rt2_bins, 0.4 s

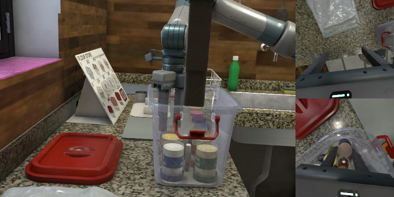R 539 89 100, 0 0 -100, -60 -80 0, 53. L 481 556 310, 0 0 -100, 0 -100 0, 128. Base. Camera 485 1005 392, 13 -96 -23, -99 -14 4

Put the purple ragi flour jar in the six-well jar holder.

0 128 128 127 128 128 128 122 128 128 128 128 128 128 0 128 128 128
